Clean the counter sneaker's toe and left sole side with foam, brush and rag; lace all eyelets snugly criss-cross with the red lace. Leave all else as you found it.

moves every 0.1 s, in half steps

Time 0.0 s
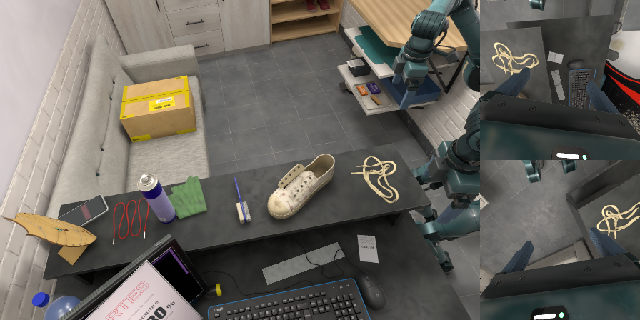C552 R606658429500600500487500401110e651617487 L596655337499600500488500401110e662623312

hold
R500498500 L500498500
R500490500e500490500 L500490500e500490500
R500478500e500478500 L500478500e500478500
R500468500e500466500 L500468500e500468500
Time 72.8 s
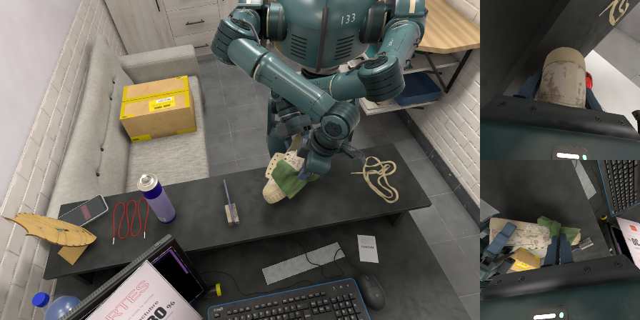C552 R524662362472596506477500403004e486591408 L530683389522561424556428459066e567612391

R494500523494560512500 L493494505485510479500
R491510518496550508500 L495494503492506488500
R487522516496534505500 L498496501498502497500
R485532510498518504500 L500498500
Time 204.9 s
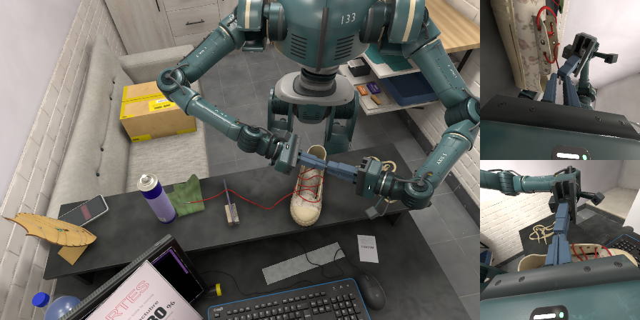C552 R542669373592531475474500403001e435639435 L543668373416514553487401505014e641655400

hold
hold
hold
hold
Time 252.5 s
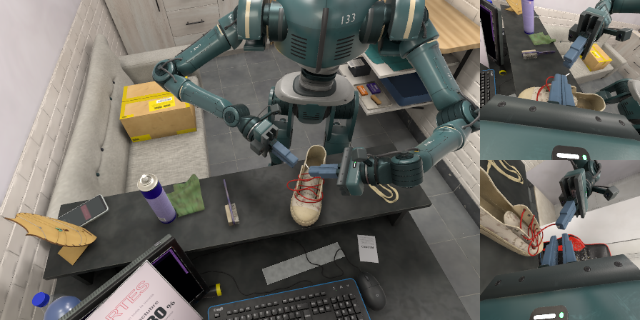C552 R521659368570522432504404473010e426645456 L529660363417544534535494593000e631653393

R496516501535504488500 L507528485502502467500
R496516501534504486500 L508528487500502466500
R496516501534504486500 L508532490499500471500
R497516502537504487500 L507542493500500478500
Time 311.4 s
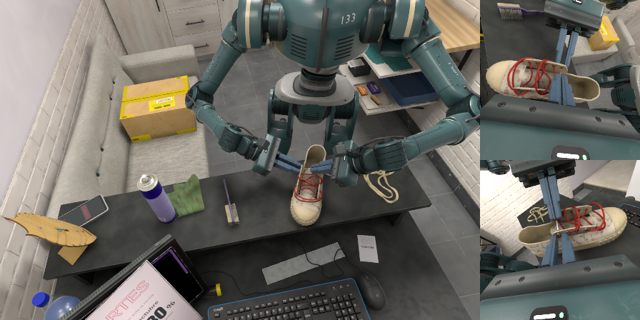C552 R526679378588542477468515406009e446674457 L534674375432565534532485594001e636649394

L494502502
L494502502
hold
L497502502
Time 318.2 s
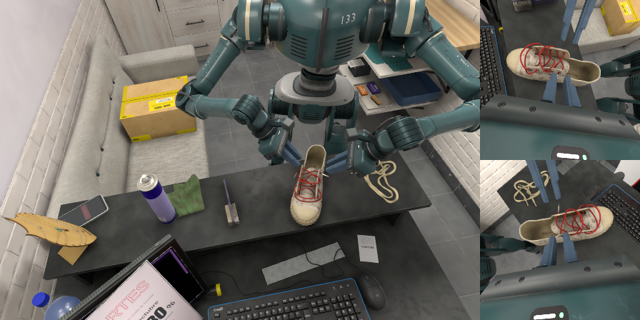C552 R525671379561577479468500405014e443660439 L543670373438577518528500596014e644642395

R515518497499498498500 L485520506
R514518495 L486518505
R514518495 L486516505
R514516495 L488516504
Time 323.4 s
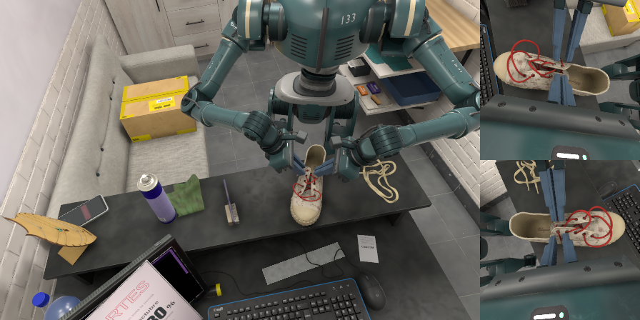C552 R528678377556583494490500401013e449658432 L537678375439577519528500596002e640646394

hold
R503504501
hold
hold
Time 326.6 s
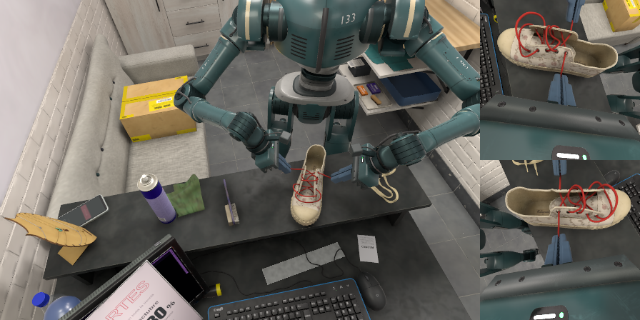C552 R518682381556583494491500400002e442658440 L549682371438577519528499596002e648646399

R483508504 L531516488
R494504502 L528512491
L518506495
hold
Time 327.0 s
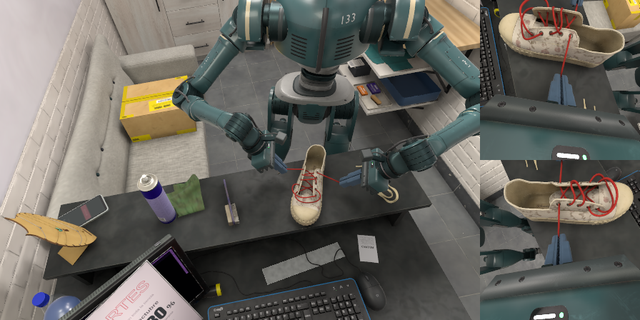C552 R516683381556583495491500400002e441658442 L555684369438576519528500596002e651646401

hold
hold
hold
R492502503 L512500496
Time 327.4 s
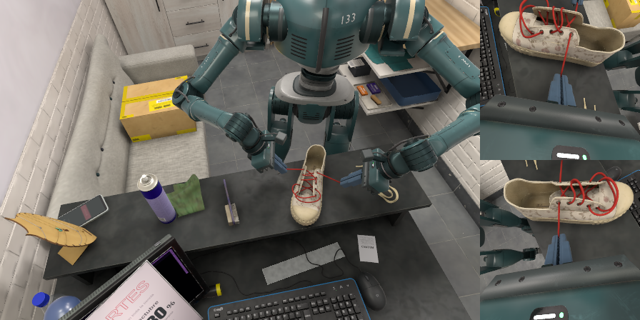C552 R515683381555583495491500400002e441658442 L555684369439577518528500596002e651646401

R485506506 L523500491
R480506506 L529502489
R480504506 L528502491
R480502506 L518500495
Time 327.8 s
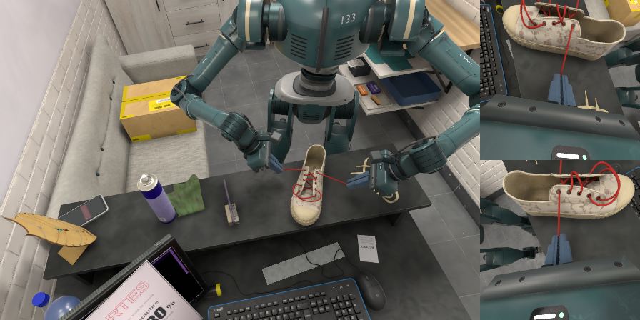C552 R512684383556583494491500400002e438658445 L560684367438576519528500596002e654645403

R482502505
R488502504
L502502499
hold
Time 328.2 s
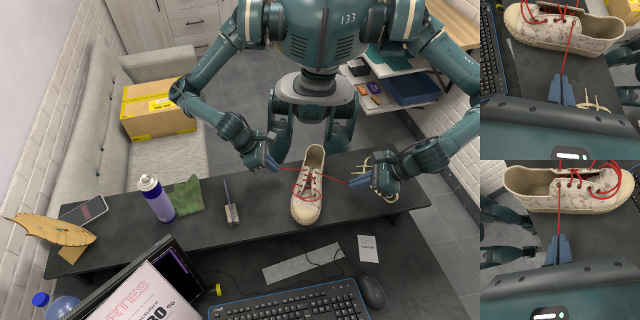C552 R510684383556583494491500400002e437658446 L561684367438577519528500596002e654645403

hold
L502500499
R494500502 L506500498
R490500502 L509500496
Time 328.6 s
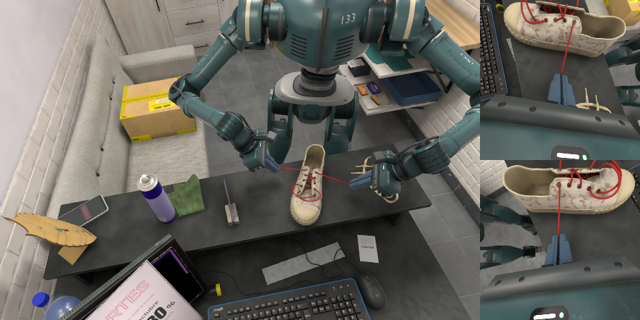C552 R510684383556583494491500400002e437658446 L561684367438576519528500596002e654645403

R485502503 L514502495
R483502504 L515502494
R502502499501500502500 L497502499
hold
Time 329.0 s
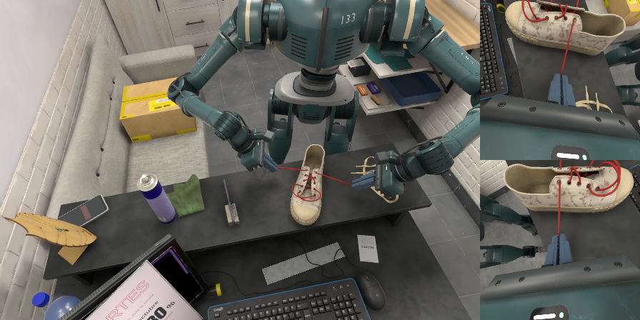C552 R509684384556582494491499400002e436658447 L562684366438576519528500596002e655645404

hold
hold
hold
hold
R506500498501500502500 L492500503
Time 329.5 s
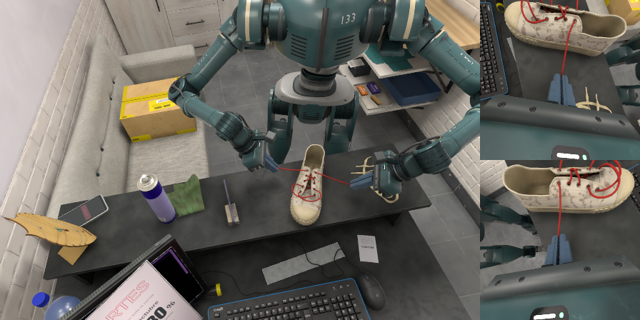C552 R509684384556583495491500400002e437658447 L561684367439577518528500596002e654645403

R512500496501500502512 L489500505500500500512
R509500496 L491502504
hold
hold
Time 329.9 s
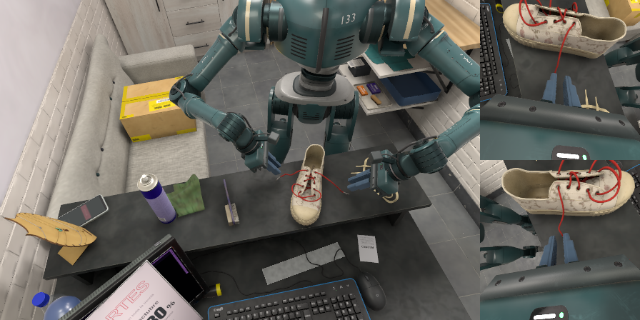C552 R511684383555583495491500400014e438658445 L560684367439577518528500596014e654645403

hold
hold
hold
hold
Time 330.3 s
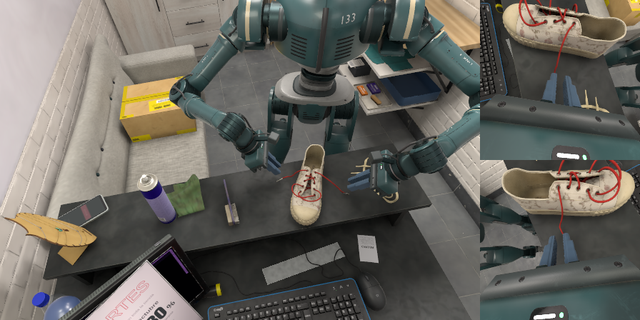C552 R511684383555583495491500400014e438658445 L560684367439577518528500596014e654645403

R500498500 L500496500
R498486501 L504476499499502498500
R496470501 L507456500496506498540
R493466500 L503460515484520491540
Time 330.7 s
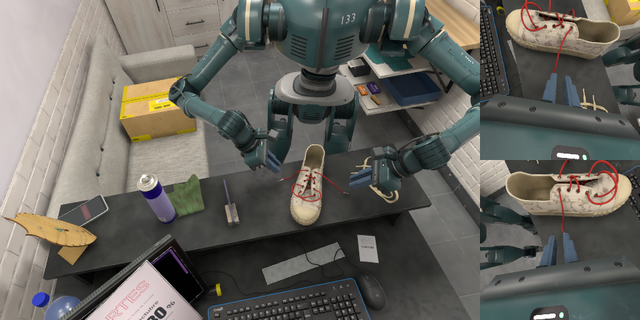C552 R510681383555583495491500400014e437657444 L560680367440578519530501595017e654643402

R496472501 L499474530471536486540
R497484499 L493484536463546482540
L493488539461550479540
R500500500 L493490539461552479540
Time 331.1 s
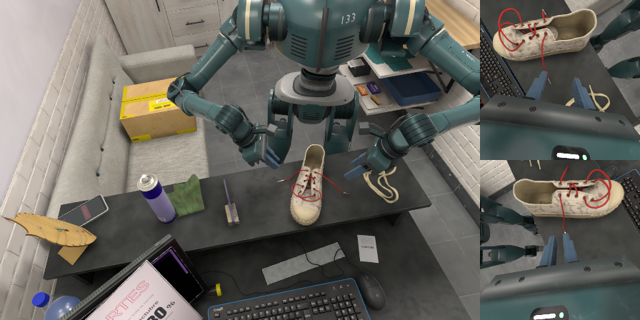C552 R510677383555583495491500400014e437655444 L560675375456589513559518579053e652639399

R504500499501500502514 L495488538461552479539
R518494490502504510500 L493488536461552479500
R534486479503510522500 L492488535461552479500
R555476467508516536500 L491488536459550480500
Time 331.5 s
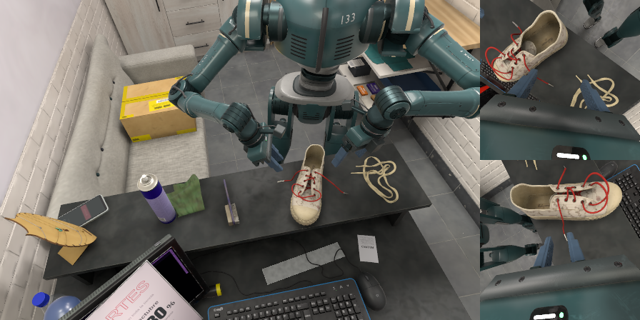C552 R513676381548588495487501401028e441654437 L558673383473596499587525543089e646636394

R568470461510518546500 L488486535459550480500
R572466457510520549500e601428386 L477488530461550479500
R568466461507520546500e598406403 L461490527461550479500
R550472470506516537500e580412433 L439492525461550479500
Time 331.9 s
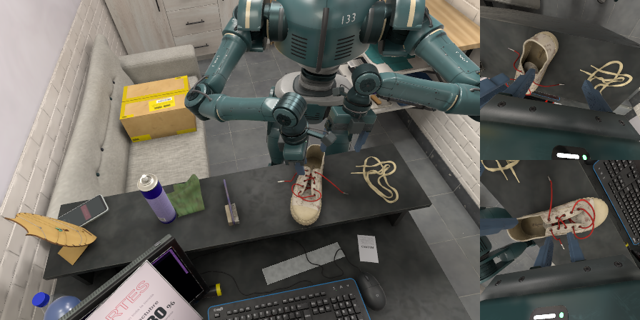C552 R528669372515599497473501404028e461639414 L553671390484596476599517500092e635632387

R532482480504510524500e559434459 L429494520462548480500
R516490489502504510500e531464481 L434498514470540484500
Re508486494 L451498510479528488500
R501500502500500500500 L475498505489514495500
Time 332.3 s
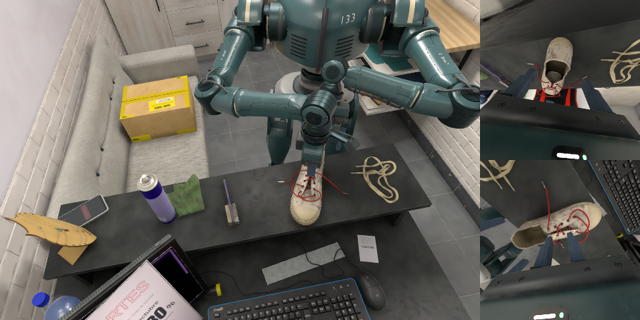C552 R533666369503600499468500405028e469629408 L541670393486591460596502471092e615628382

L491500501
R500500500 L500500500500500500500
hold
hold
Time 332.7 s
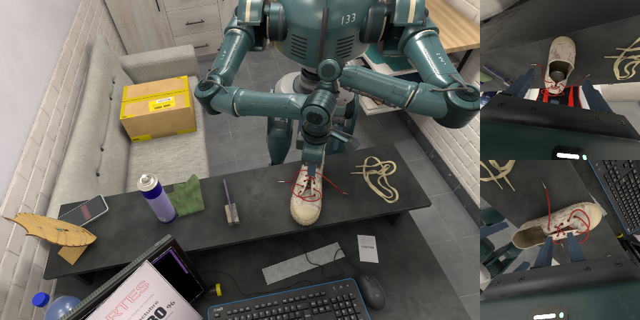C552 R533666369503600499468500405028e469629408 L539670393486589457595499467092e613628382

hold
hold
hold
hold
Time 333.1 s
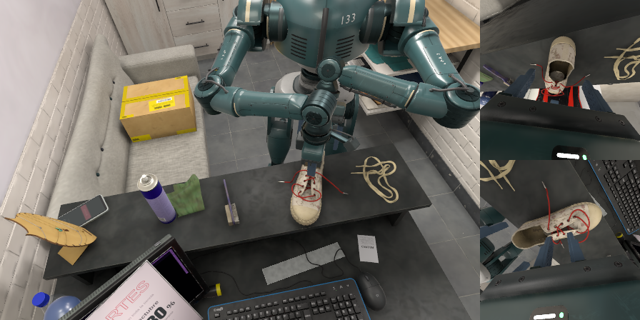C552 R533666369503600499468500405028e469629408 L539670393486589457595500467092e613628382

hold
R500520500500498500500e492498503 L497520495
R499538503500496500500e486496505 L494540487
R499542503499496498500 L490556482500498500500
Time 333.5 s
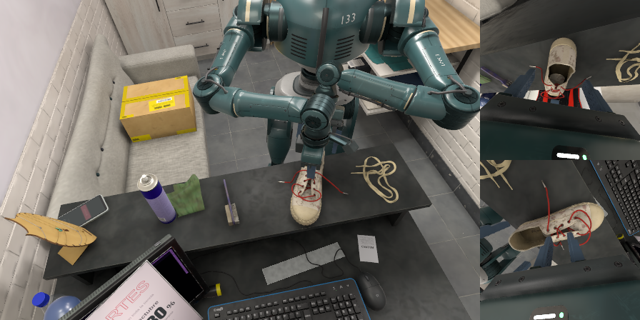C552 R533670370503600499469500405028e467629408 L538674392486589458595500468092e614630382

R499536503 L488562479500496500500
R499532503500498500500 L489558481
R500524500 L493544486500498500500
R500514500 L495532489
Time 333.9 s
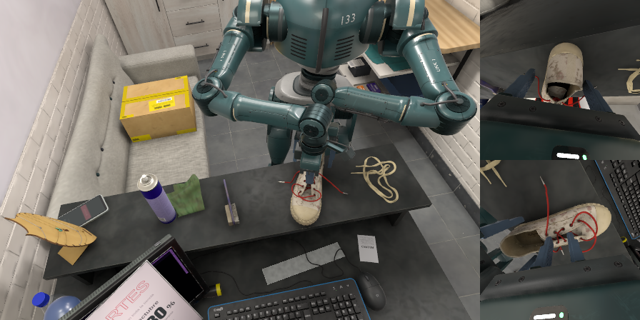C552 R533677370503600499471500404028e467632409 L536686388487590457595499470092e613636383

R500506500 L496526491
L499524491
L499522491
L499512496
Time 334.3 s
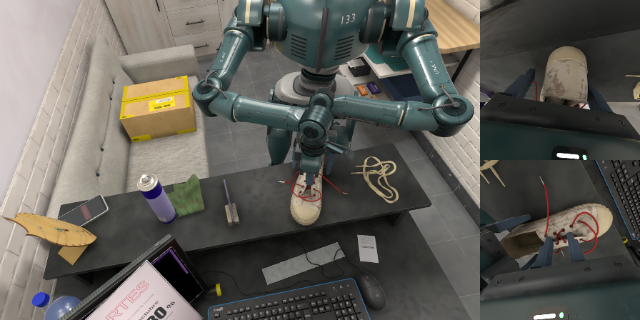C552 R533678370503600499471500404028e467632409 L535691386487590457595500470092e613638383

L499504498
hold
L500500500500500500460
L500498500500500500460
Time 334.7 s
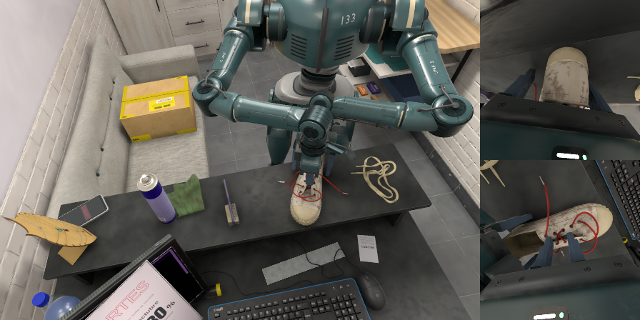C552 R533678370503600499471500404028e467632409 L535692386487590457595500470092e613638384

L500498500500500500460
L500500500500500500460
L500500500500500500460
L500500500500500500490
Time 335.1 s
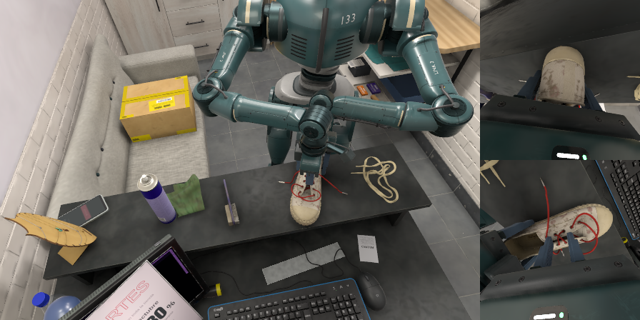C552 R533678370503600499471500404028e467632409 L535691386487590457595499470066e613638383

L500500500500500500490
L500500500500500500490
hold
hold
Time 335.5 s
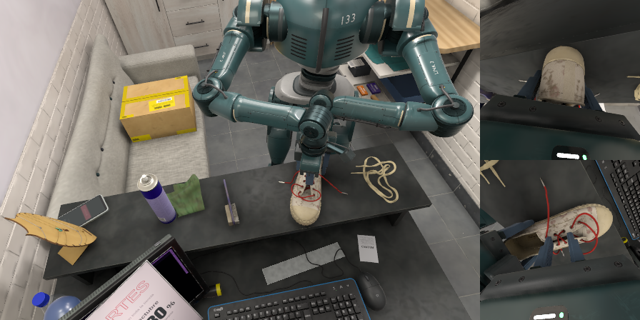C552 R533678370503600499471500404028e467632409 L535691386487590457595500470065e613638383

hold
hold
hold
R500502500
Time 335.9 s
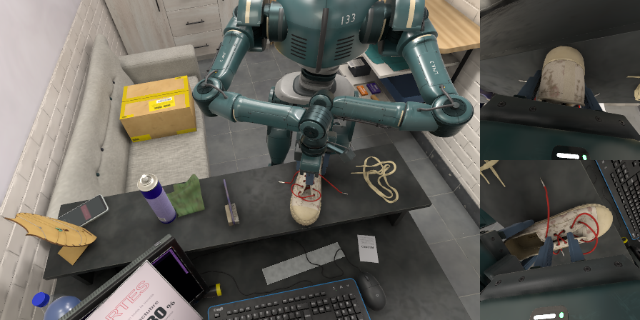C552 R533678370503600499471500404028e467632409 L535691386487590457595499470065e613638383

R500504500
R500506500
R500506500500500500472
hold
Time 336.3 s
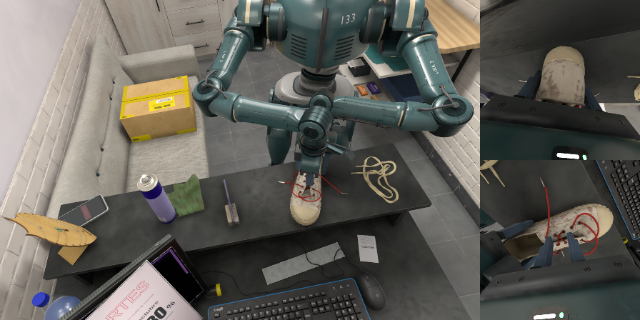C552 R533678370503600499471500404027e467632409 L535691386487590457595500470065e613638384

hold
R499504498
hold
hold
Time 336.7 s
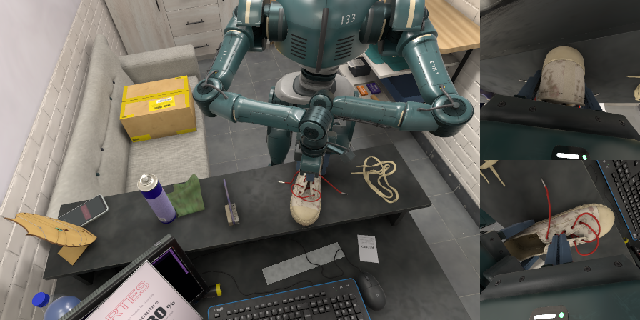C552 R533678370503600499471500404002e467632409 L535691386487589457595500470065e613638384

R499502498
R499504498
hold
hold
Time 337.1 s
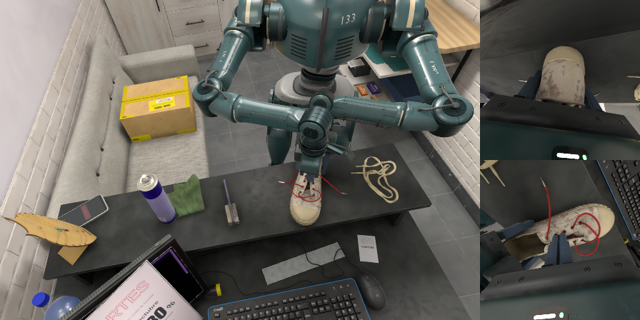C552 R533679370503600499471500404002e467633409 L535691386487589457595500470065e613638383

hold
hold
R499504498
hold
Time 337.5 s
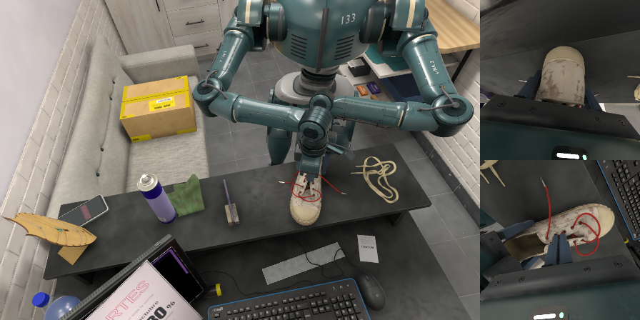C552 R533679370504600499471500404002e467633409 L535691386487589457595500470065e613638383

hold
R498490490
R495480482
R494472477
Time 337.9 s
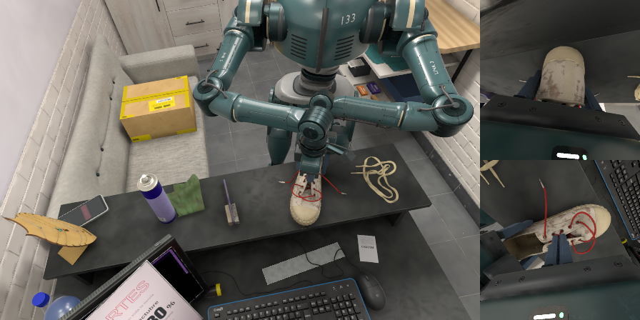C552 R532677368503600499471500404002e467631409 L535691386487589457595499470065e613638383

R492468478
R494466477
R493464476
R493464476
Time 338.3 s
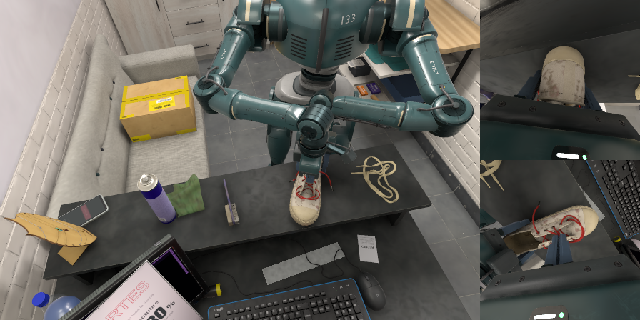C552 R531671364504600500471501404002e468628408 L535691386487590457595499470065e613638383

R494464477
R494468480
R495472482
R498480490
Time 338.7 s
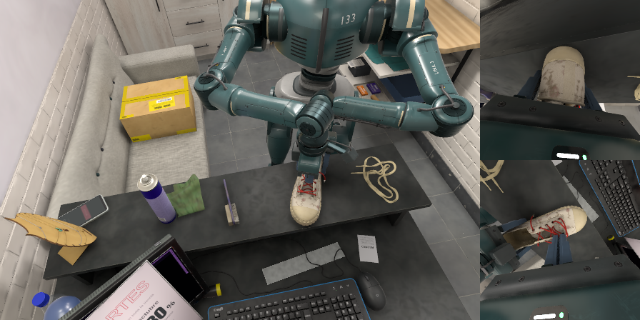C552 R529664360504600499471500404002e470624407 L535691386487590457595500470065e613638383

R499492496
hold
hold
hold
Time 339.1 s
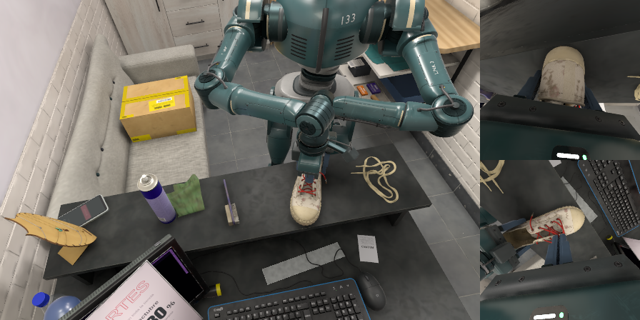C552 R529663359504600499471500404002e470623407 L535691386487589457595500470065e613638383

hold
R503510508
R504520517
R505526521
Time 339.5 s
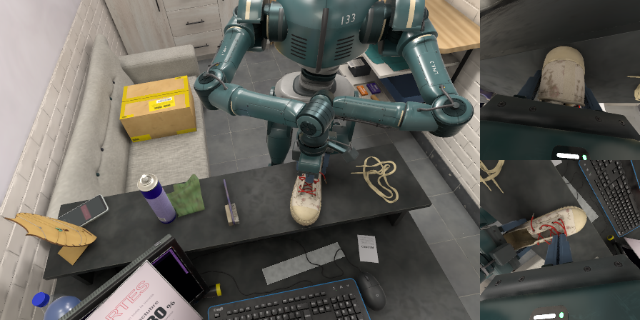C552 R530665361503600499471500404002e469624407 L535691386487589457595500470065e613638383

R508526522 L500500500500500500523
R506526520
R506528520
R506528520
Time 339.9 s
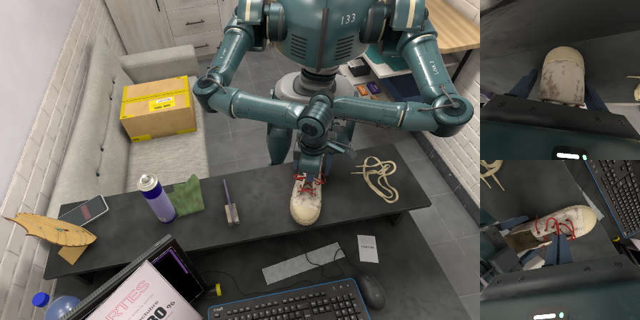C552 R531670365503600499471500404002e468628408 L535691386487589457595500470083e613638383

R506526520
R506524520
R504520517500500500520
R502512510
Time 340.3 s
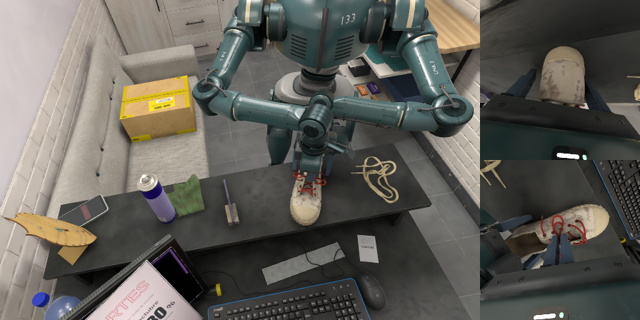C552 R532676369503600499471500404005e467631409 L535691386487589457595500470088e613638383

hold
hold
hold
hold
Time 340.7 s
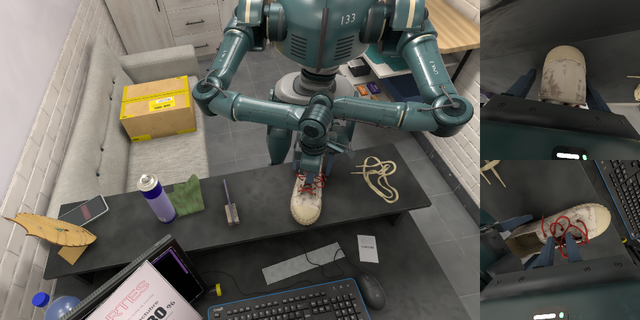C552 R533677370503600499471500404022e467631409 L535691386487589457595500470088e613638383

hold
hold
R494480502 L502478506500500500503
R486462505501500497490 L505450514
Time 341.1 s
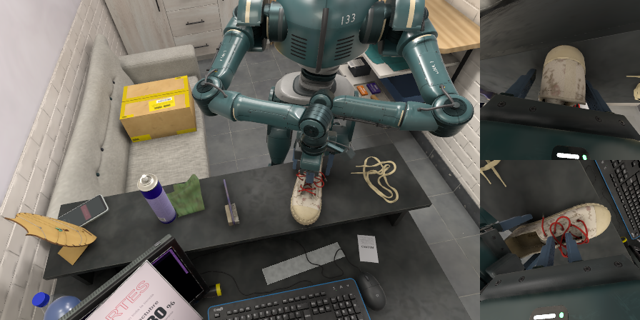C552 R532677370503600499471500404022e466631409 L535691386487590457595499470089e613637383

R481460508495500486490 L516426516
R481472515492500474500 L528418512501498502460
R480488521489500459500 L537426504509488506460
R483502524486500449500 L538444495520476511460
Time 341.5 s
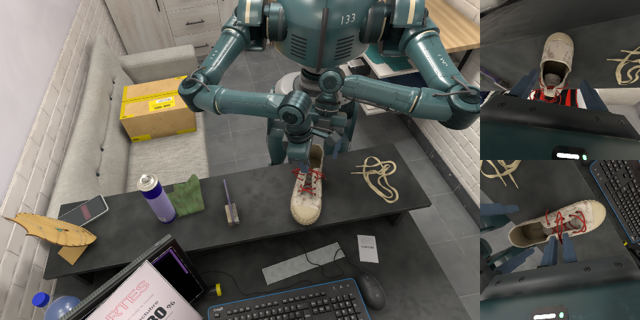C552 R528669373522597493471500404012e454633416 L541673389486590459596502473078e618629382

R481506525485500447500 L526472489529464514460
R483504524484500448500 L510494486534456518460
R485502520486500456503 L501504484535454519460
R489502515491500470500 L501504484536454521463
